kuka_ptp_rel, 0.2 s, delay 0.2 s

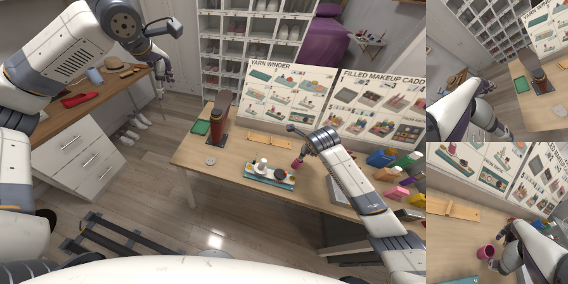R joints 23 43 -20 110 16 -97 63, 543 -373 89, 0 0 -100, 74 -67 0, 28, tips 14 17 124, 15 77 125, 6 43 74, -10 40 66, -21 39 60. L joints 95 46 -65 106 70 -97 55, 565 191 385, 0 0 -100, -100 0 0, 96, tips 15 12 123, 21 -106 124, 4 -106 125, -13 -107 122, -28 -104 102. Torso joints 683. Base. Camera 128 5 613, 67 5 -74, 7 -100 0

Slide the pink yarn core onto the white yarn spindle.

R: GRIP(27.6)
